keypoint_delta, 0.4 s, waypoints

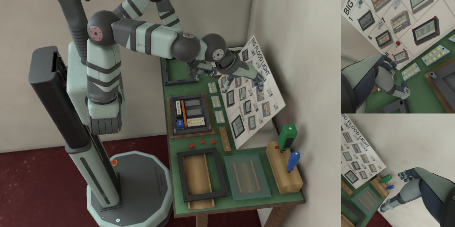R 158 646 621, 0 100 0, 98 0 19, 81, tips 13 -10 103, 18 89 104, 3 90 105, -11 90 102. L 95 1019 1046, 5 100 -6, -97 3 -25, 31, tips 13 -9 91, 13 -70 92, 5 -36 62, -8 -34 55. Base. Camera 1869, -6 77 64, 100 8 0

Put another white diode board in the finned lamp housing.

R500500500 L522502564518501494483501536t500500500i500500500m500500500r500500500 B500500500
